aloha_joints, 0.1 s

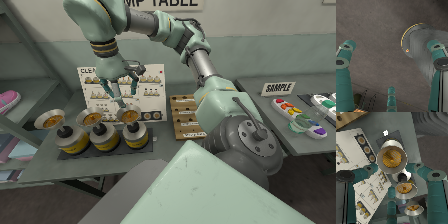R joints 101 45 -72 117 -124 140 120, 404 -211 284, 0 0 -100, 13 99 0, 62, tips 0 -39 147, 34 20 146, -34 19 147. L joints 100 84 -85 135 -122 124 -63, 301 384 188, 0 0 -100, 33 -95 0, 142, tips 0 82 147, 71 -41 147, -71 -41 147. Torso joints 447. Base. Head -50 48. Camera 75 -59 568, 43 -52 -74, -77 -64 0
[1.743, 1.474, -1.483, 2.352, -2.131, 2.166, -1.099, 1.00, 0.000, 0.082, 0.147, 0.071, -0.041, 0.147, -0.071, -0.041, 0.147, 1.772, 0.794, -1.265, 2.040, -2.168, 2.440, 2.086, 0.44, 0.000, -0.039, 0.147, 0.034, 0.020, 0.146, -0.034, 0.019, 0.147, 0.447, 0.000, 0.000, 0.000, -0.877, 0.836]

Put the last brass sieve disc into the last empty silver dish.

[1.743, 1.473, -1.483, 2.351, -2.131, 2.166, -1.099, 1.00, 0.000, 0.082, 0.147, 0.071, -0.041, 0.147, -0.071, -0.041, 0.147, 1.795, 0.790, -1.270, 2.025, -2.160, 2.454, 2.071, 0.42, 0.000, -0.039, 0.147, 0.033, 0.019, 0.146, -0.033, 0.019, 0.147, 0.447, 0.000, 0.000, 0.000, -0.877, 0.836]
